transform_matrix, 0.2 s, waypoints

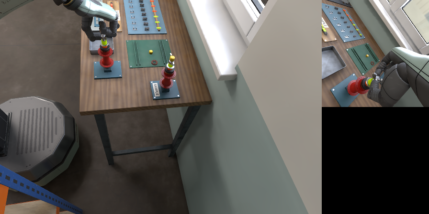R 544 -66 944, 5 -15 -99, 96 27 0, 3, tips 23 39 128, 25 68 130, 8 54 76, -14 52 68. Base. Camera 529 -667 1467, 23 48 -85, 96 -24 13
matrix: -0.271 0.961 0.045 0.544 0.950 0.275 -0.150 -0.066 -0.157 0.002 -0.988 0.944; gripper: 0.003; thumb: 0.023 0.039 0.128; index: 0.025 0.068 0.130; middle: 0.008 0.054 0.076; ring: -0.014 0.052 0.068
base: 0.000 0.000 0.000

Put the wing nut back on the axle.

matrix: -0.271 0.962 0.045 0.545 0.950 0.274 -0.150 -0.066 -0.156 0.002 -0.988 0.941; gripper: 0.000; thumb: 0.023 0.045 0.126; index: 0.025 0.065 0.128; ring: -0.014 0.051 0.068
